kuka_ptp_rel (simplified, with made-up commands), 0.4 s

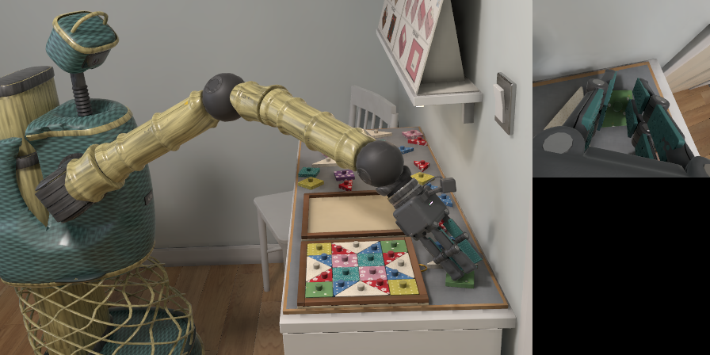R joints 119 -5 -56 62 70 -40 -30, 1039 -586 49, 63 -29 -73, -42 -91 -1, 25. Torso joints 349. Base. Camera 904 -1588 629, -19 91 -37, 98 17 -9

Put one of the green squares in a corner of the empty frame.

PTP_REL {A1 0.01, A2 0.04, A3 -0.03, A4 -0.07, A5 -0.02, A6 -0.03, A7 0.04}
GRIP(0.2)
